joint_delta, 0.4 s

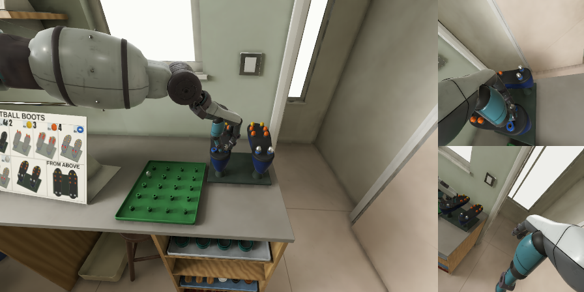R joints 105 82 -17 124 -84 109 -142, 468 -433 469, 0 0 -100, 100 0 0, 119, tips 21 -14 152, 30 130 154, 6 130 155. L joints 144 40 -113 110 96 -39 11, 712 6 175, 2 -1 -100, -53 85 -2, 2, tips 21 -41 153, 24 -72 155, 9 -55 79. Torso joints 368. Base. Head 3 36. Camera 243 5 514, 81 4 -59, 5 -100 0

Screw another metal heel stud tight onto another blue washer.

R500501498500500499500500t500500500i500500500 L359491665389722335017498t503480493i503519492m500500500 T501 B500500500
